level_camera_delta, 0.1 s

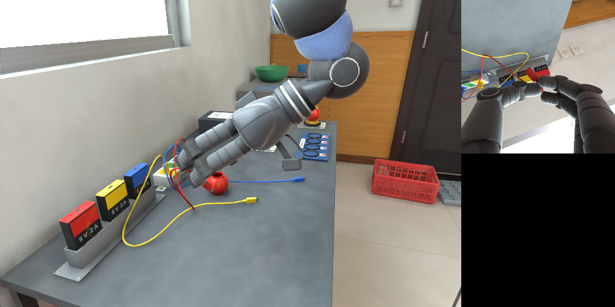R -67 218 416, -80 60 6, -33 -36 -87, 0, tips 0 -6 158, 15 9 160, -15 16 159. Base. Camera 397, -1 40 91, 100 3 0

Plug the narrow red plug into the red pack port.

R494497503500503505501t500502499i500497499m500500500 B500500500
